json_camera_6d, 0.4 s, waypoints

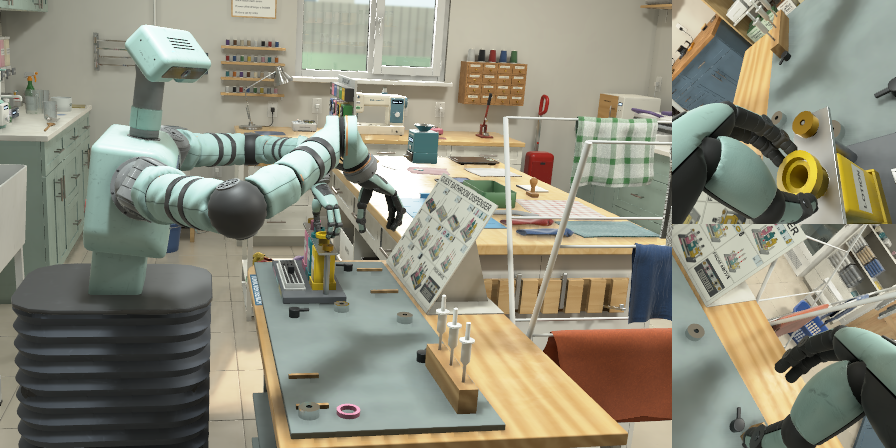R 80 4 1501, -4 97 24, 87 -8 48, 52, tips 13 7 104, 20 71 105, 5 72 105. L -27 19 1858, -5 97 24, -63 -22 74, 34, tips 12 -15 104, 20 -62 105, 5 -61 105. Base. Camera 631, 5 -97 -24
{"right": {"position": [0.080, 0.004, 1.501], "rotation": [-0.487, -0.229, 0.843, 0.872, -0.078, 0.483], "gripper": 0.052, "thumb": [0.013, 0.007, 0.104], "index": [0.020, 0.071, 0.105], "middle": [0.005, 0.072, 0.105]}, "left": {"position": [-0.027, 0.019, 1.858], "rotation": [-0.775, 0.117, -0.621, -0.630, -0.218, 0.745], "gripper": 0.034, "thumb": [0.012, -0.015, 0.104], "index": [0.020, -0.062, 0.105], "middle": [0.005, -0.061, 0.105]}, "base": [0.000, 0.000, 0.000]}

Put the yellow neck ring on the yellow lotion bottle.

{"right": {"position": [0.080, 0.004, 1.501], "rotation": [-0.487, -0.228, 0.843, 0.872, -0.078, 0.483], "gripper": 0.053, "thumb": [0.013, 0.006, 0.105], "index": [0.020, 0.071, 0.105], "middle": [0.005, 0.072, 0.105]}, "left": {"position": [-0.027, 0.030, 1.860], "rotation": [-0.774, 0.105, -0.624, -0.630, -0.220, 0.745], "gripper": 0.019, "thumb": [0.013, -0.023, 0.103], "index": [0.019, -0.057, 0.104], "middle": [0.005, -0.058, 0.104]}, "base": [0.000, 0.000, 0.000]}
